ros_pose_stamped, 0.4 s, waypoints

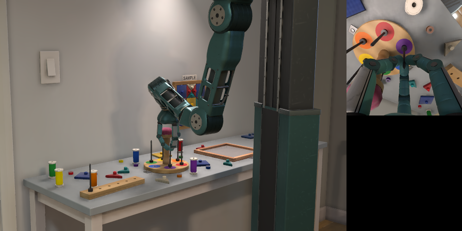R 163 -356 100, 0 0 -100, 80 60 0, 4, tips 0 -11 152, 9 5 152, -8 5 152. Base. Camera 650 1326 481, -28 -95 -15, -96 28 1
pose: {position: {x: 0.1631, y: -0.3559, z: 0.0996}, orientation: {x: 0.448, y: 0.894, z: 0.002, w: 0.001}}
gripper: {position: 0.0040}
thumb: {thumb_x: 0.0000, thumb_y: -0.0110, thumb_z: 0.1516}
index: {index_x: 0.0094, index_y: 0.0054, index_z: 0.1518}
middle: {middle_x: -0.0078, middle_y: 0.0045, middle_z: 0.1520}
base: {forward: 0.0000, left: 0.0000, turn_left: 0.000}

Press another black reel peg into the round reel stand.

pose: {position: {x: 0.1621, y: -0.3560, z: 0.1155}, orientation: {x: 0.448, y: 0.894, z: -0.001, w: -0.001}}
gripper: {position: 0.0100}
thumb: {thumb_x: 0.0000, thumb_y: -0.0119, thumb_z: 0.1515}
index: {index_x: 0.0102, index_y: 0.0060, index_z: 0.1518}
middle: {middle_x: -0.0120, middle_y: 0.0072, middle_z: 0.1520}
